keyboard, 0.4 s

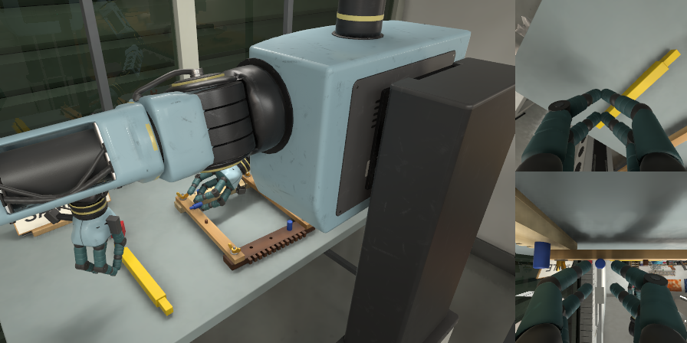R -154 580 847, -74 42 -52, 58 1 -81, 26, tips 18 -21 131, 19 21 131, -19 21 131, -19 -21 131. L -292 534 546, 0 100 1, 17 -1 98, 0, tips 19 6 131, 19 -7 131, -19 -7 130, -19 6 130. Base. Camera 641, 0 50 86, 100 -1 0

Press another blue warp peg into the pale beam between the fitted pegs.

R> f1 x9 thumb 0 6 0 index 0 -4 0 middle 0 -4 0 ring 0 5 0
